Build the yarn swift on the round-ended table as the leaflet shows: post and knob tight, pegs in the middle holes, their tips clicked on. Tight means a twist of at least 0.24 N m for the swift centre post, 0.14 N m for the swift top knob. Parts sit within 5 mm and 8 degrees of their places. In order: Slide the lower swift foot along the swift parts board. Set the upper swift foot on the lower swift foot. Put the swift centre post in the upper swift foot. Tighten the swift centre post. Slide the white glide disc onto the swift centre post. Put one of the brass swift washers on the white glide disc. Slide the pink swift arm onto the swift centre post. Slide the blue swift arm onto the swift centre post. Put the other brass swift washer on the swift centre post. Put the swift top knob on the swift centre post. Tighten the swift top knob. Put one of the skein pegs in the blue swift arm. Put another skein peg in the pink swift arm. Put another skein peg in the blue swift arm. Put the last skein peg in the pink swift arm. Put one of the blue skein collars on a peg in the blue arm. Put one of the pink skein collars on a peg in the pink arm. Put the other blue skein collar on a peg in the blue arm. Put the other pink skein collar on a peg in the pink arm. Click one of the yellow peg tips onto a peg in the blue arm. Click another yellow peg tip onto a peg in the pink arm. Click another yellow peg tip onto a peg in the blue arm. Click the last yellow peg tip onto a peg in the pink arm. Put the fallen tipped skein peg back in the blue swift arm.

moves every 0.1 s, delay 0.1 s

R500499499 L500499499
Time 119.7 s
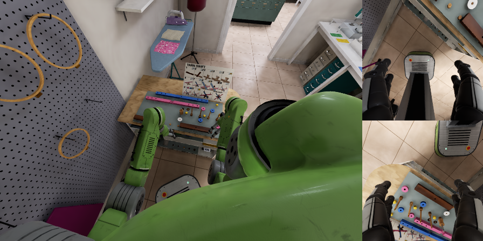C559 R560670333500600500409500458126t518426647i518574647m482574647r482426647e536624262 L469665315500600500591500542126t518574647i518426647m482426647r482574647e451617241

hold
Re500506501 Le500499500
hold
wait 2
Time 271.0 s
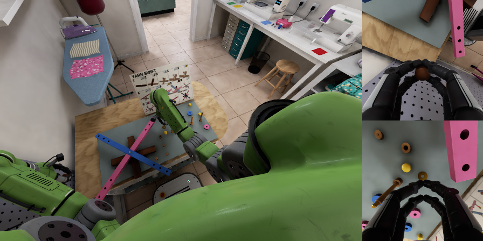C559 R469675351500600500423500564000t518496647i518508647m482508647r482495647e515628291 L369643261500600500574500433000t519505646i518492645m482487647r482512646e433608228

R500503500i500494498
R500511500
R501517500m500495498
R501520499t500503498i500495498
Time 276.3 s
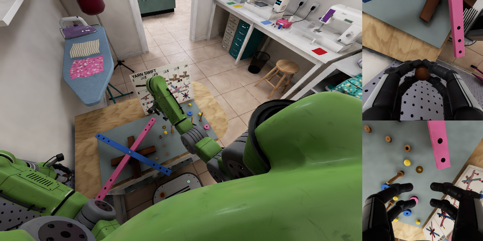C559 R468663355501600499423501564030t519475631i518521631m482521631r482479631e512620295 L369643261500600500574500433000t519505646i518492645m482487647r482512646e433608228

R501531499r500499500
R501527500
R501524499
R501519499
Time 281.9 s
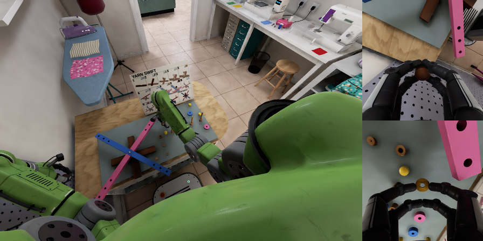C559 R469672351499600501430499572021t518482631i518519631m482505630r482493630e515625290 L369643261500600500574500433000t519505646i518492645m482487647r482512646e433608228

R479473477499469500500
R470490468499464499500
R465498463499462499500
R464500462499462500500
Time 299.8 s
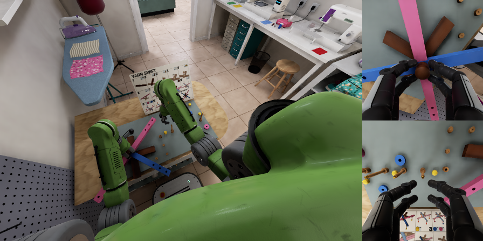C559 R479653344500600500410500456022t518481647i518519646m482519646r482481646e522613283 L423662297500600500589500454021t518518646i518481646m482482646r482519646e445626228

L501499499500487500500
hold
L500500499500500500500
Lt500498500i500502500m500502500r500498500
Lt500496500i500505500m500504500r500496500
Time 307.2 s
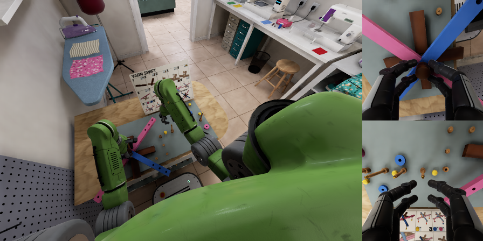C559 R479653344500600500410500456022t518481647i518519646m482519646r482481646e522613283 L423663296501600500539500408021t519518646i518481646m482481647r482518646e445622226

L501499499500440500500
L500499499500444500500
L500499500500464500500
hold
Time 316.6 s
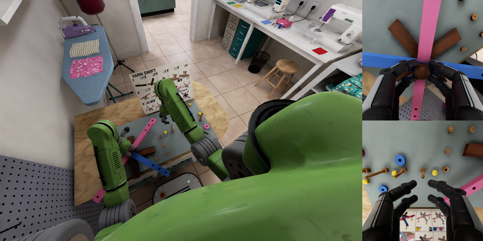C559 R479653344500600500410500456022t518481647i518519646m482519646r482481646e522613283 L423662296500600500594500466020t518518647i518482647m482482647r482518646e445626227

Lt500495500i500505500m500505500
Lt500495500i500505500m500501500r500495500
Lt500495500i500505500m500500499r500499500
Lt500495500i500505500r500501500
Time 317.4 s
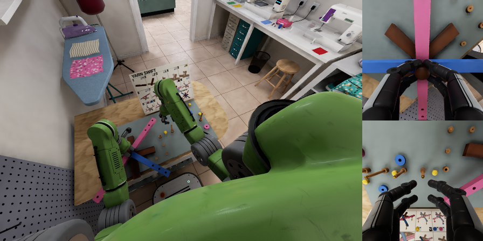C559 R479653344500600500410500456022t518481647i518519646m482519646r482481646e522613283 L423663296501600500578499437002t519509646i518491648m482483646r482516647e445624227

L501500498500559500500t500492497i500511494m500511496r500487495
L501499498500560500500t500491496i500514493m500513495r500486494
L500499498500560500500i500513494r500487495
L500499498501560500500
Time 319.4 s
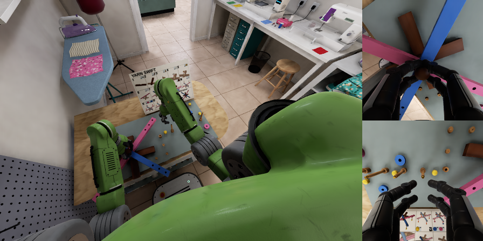C559 R479652344500600500410500456022t518481647i518519646m482519646r482481646e522612283 L422662296500600500527500596000t519505645i518492646m482486645r482513646e446613224

L501499500500560500500e500499500
L501499500501559500500e500500501
L502499500501560500500e500500500
L502499500500560500500e500500501
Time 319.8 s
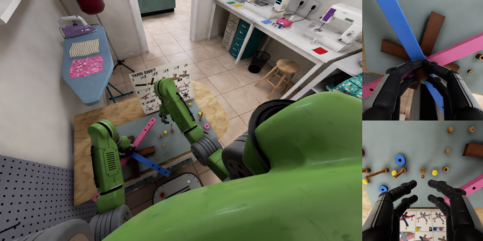C559 R479652344500600500410500456022t518481647i518519646m482519646r482481646e522612283 L422662296500600501591500542000t519505645i518492646m482486645r482513646e446613224

L502499499500556500500
L501499499500535500500
L501499499500514500500
Lt499495498i500511495m500509497r500490496
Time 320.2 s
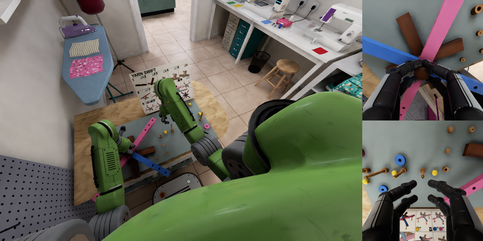C559 R479653344500600500410500456022t518481647i518519646m482519646r482481646e522612283 L423662296500600500599500489000t519505645i518492646m482486645r482513646e446612224

Lt499497499i500509497m500507498r500492497
Li500508497
Lt499501499i500504497m500505498r500495498
Lt499508501i500496500m500500499r500501500
Lt499512501i500490500m500497500r500505500
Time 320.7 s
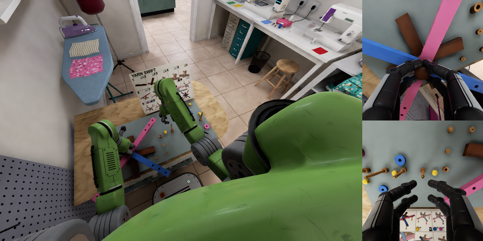C559 R479653344500600500410500456022t518481647i518519646m482519646r482481646e522612283 L423662296500600500599500489001t519508645i518491646m482485646r482514646e446612224

L501499499500496500500t500512502i500489501m500496501r500505501
L500499500500476500500i500491500r500505500
L499500500500455500500t500502500i500496500r500502500
L500500499500445500500i500499500
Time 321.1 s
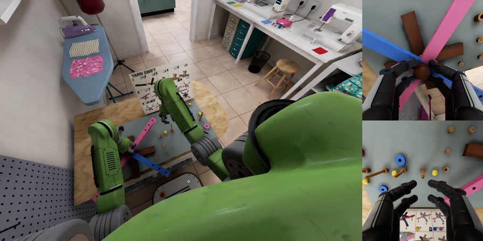C559 R479653344500600500410500456022t518481647i518519646m482519646r482481646e522612283 L423662297500600500598500522023t519519647i518480646m482481647r482519646e446613224

L500499498500443500500i500501500
L500499498500442500500
L500499499500442500500
L501500499500442500500
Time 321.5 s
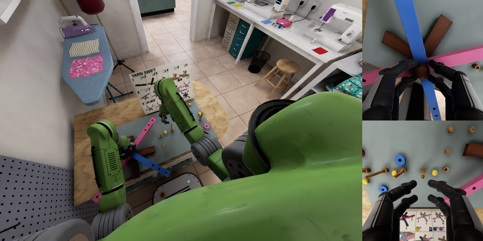C559 R479652344500600500410500456022t518481647i518519646m482519646r482481646e522612283 L422662296500600500549500587022t518519646i518481646m482481647r482519646e446618225

L501500499500442500500
L501500499500442500500
L500499499500443499500
L500499499500443499500e499503502
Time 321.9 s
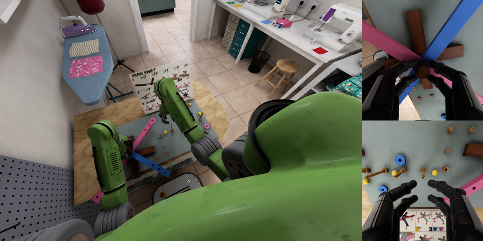C559 R479653344500600500410500456022t518481647i518519646m482519646r482481646e522612283 L423662296500600501468500595021t518519646i518481646m482481647r482519646e445622226

L500499500499442500500e500499501
L501500499499442500500e500499501
L501500499500442500500e500500500
L501500499500442500500e500500500
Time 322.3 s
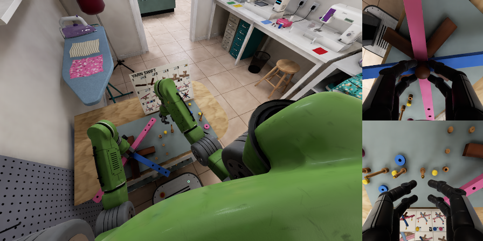C559 R479653344500600500410500456022t518481647i518519646m482519646r482481646e522613283 L423663296500600500408500540021t518519646i518481646m482481647r482519646e445622226

L500499500500442500500e500499501
L500500500500443500500e500500501
L500499499500443500500e500500500
L500499499500442500500e500500500
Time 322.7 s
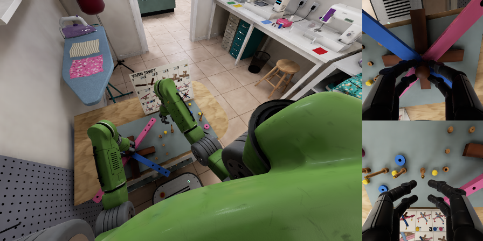C559 R479653344500600500410500456022t518481647i518519646m482519646r482481646e522613283 L423663296500600500409500458021t518519646i518481646m482481647r482519646e445622226

L500499499500442500500e500500500
L501500499500442499500e500501500
L501500499500442499500e500500500
L501499500500442500500e500500500
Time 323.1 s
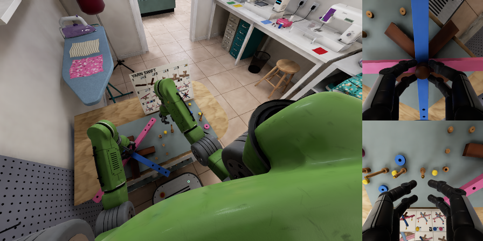C559 R479653344500600500410500456022t518481647i518519646m482519646r482481646e522613283 L423663296501600500470500404021t518519646i518481646m482481647r482519646e445622226

L500499500500442500500e500500500
L500499499500442500500e500501500
L500500499500446500500e500501500
L501500499500465500500
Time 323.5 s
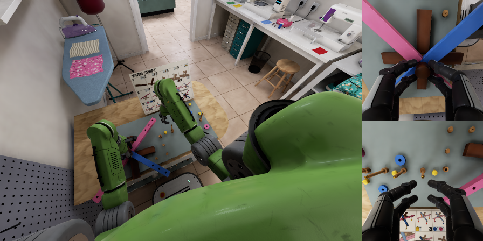C559 R479653344500600500410500456022t518481647i518519646m482519646r482481646e522613283 L423663296500600500550500413021t518519646i518481646m482481647r482519646e445622226

hold
hold
hold
Lt500495500i500504500m500505500r500496500
hold
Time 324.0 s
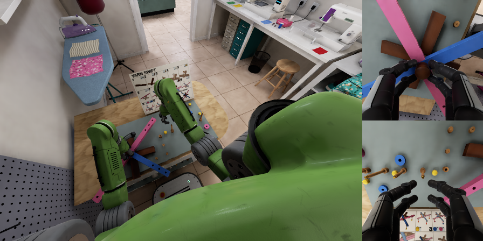C559 R479653344500600500410500456022t518481647i518519646m482519646r482481646e522613283 L423663296501600500559500420020t518518647i518482646m482482647r482518646e445623226

Lt500495500i500504500m500505500r500496500
Lt500495500i500504500m500505500r500496500
Lt500495500i500504500m500505500r500496500
L500499500500504500500t500501500i500505500m500501500r500495500
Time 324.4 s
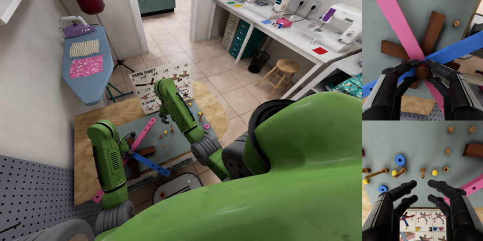C559 R479653344500600500410500456022t518481647i518519646m482519646r482481646e522613283 L423663296501600500559500419010t518512647i518486647m482487647r482514647e445623226

L500500499500520500500t500497499i500504499m500505498r500496499
L500500499500538500500t500493497i500508497m500510496r500491496
L501500499500547500500t500490496i500512494m500513494r500488494
L501500499500549501500
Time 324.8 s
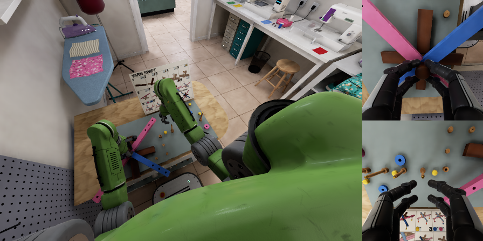C559 R479653344500600500410500456022t518481647i518519646m482519646r482481646e522613283 L423663296500600499518499402005t519509646i518489646m482490646r482511646e445621226

Re500501500 L501499498501549501500t499492497i500512495m500513495r500489496e501489496
L500499498500550500500m500512495r500489496
L500499498500550500500
L500499498500549500500
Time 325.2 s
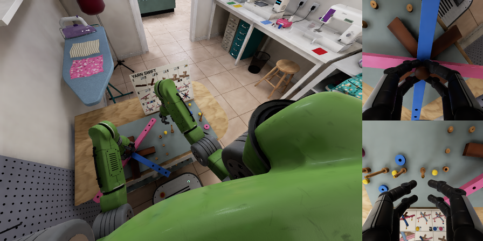C559 R479654344500600500410500456022t518481647i518519646m482519646r482481646e522614283 L423664296500600500448500414004t519509646i518489646m482491646r482510645e446618224

L500499498500549500500
L500499499500546500500
L500499498500530501500
hold
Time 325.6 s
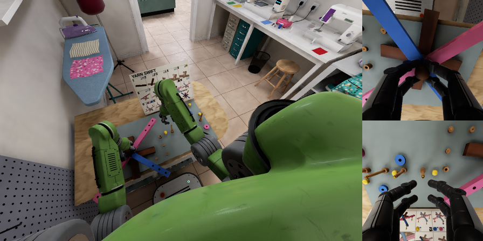C559 R479654344500600500410500456022t518481647i518519646m482519646r482481646e522614283 L422664296500600500409499459004t519508646i518489646m482491646r482509646e446615223

hold
hold
L500500499500504500500t499489495i500517492m500517492r500485493
L500501499500512500500i500518491m500518491r500484492
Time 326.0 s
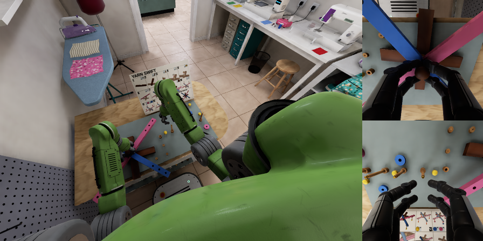C559 R479654344500600500410500456022t518481647i518519646m482519646r482481646e522614283 L423664296499600500407499463003t519508646i518489646m482491646r482509645e446615223

L500503499500518500500t499488494
L500504498500520500500r500484492
L499505498500520500500
L499504498499520500500
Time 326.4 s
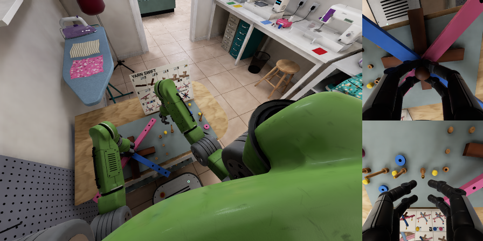C559 R479654344500600500410500456022t518481647i518519646m482519646r482481646e521614283 L422664296499600501401500490002t519507645i518490645m482492645r482509645e446614223

L499503498499520500500
L499503498499520500500
L499503498500520500500
L500503498500520501500
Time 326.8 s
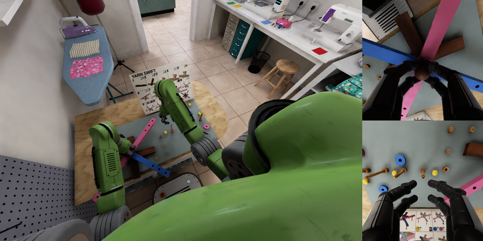C559 R479654344500600500410500456022t518481647i518519646m482519646r482481646e521614283 L422664296500600500402500519002t520507645i518490645m482492645r482509645e446613223

L500502498500517501500
L499502498499512500500
L499503498499508500500
L499503498500507500500
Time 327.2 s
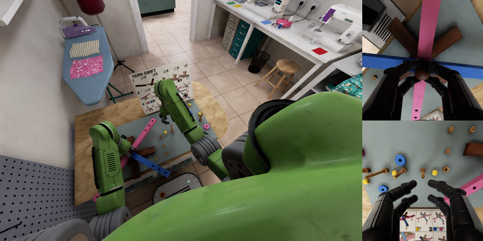C559 R479654344500600500410500456022t518481647i518519646m482519646r482481646e521614283 L422664296500600500407500538002t520507645i518489645m482492645r482509645e446612223

L499503498500507500500
L499502498499506500500
L499503498499506501500
L500500499501498500500
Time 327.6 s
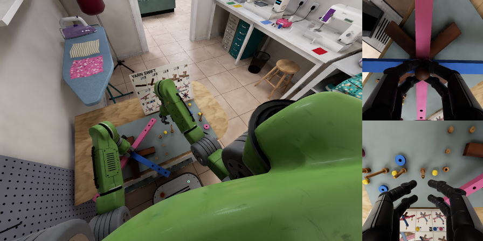C559 R479654344500600500410500456022t518481647i518519646m482519646r482481646e521614283 L422664296500600500411500546002t520507645i518489645m482492645r482509645e446611223

hold
hold
hold
hold
L500500499500501500500
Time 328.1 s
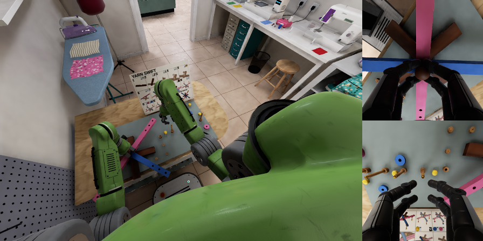C559 R479654344500600500410500456022t518481647i518519646m482519646r482481646e522614283 L423664296500600501410500543001t520507645i518490645m482492645r482509645e446612223

L500501499500504500500
L500501499500506500500
hold
hold
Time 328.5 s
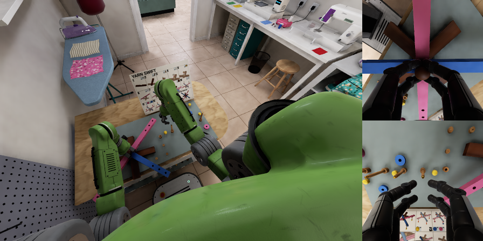C559 R479654344500600500410500456022t518481647i518519646m482519646r482481646e522614283 L423664296500600501412500548001t520507645i518489645m482493645r482509645e446611223

hold
L499502499500503500500
L499502499500506500500
L500502499500506501500
hold
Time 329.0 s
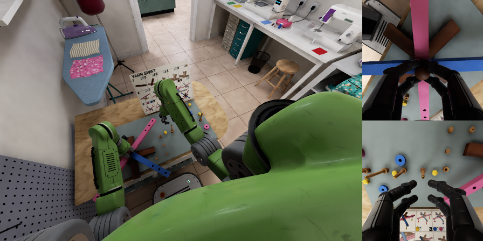C559 R479654344500600500410500456022t518481647i518519646m482519646r482481646e521614283 L422664296500600501415500552001t520506645i518489645m482493645r482509645e446611223

L499502499500501500500
hold
hold
L499501499500503500500
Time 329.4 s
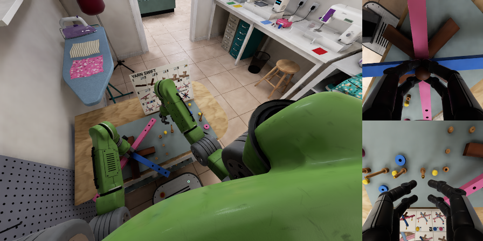C559 R479654344500600500410500456022t518481647i518519646m482519646r482481646e521614283 L422664296500600500416500554001t520506645i518489645m482494644r482508645e446611223

L499502499500506500500
L499502499500505500500
hold
L499501499500501501500
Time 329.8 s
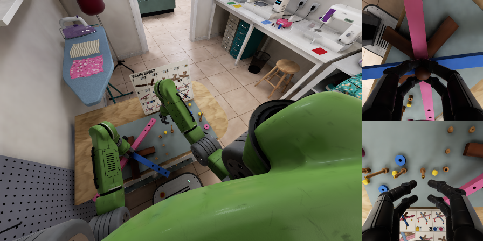C559 R479654344500600500410500456022t518481647i518519646m482519646r482481646e521614283 L423665296501600500419500558001t521506644i518489645m482495644r482508645e446611223

hold
hold
L499501499500501500500
L499502499500507500500
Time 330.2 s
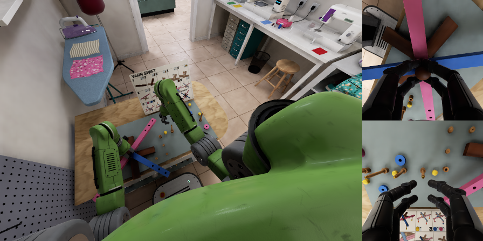C559 R479654344500600500410500456022t518481647i518519646m482519646r482481646e521614283 L423665296500600500419500559001t521506644i518489645m482495644r482508645e446611223

L499502499501515500500
L499502499501520500500
L498502499500521500500
L498502500500521501500
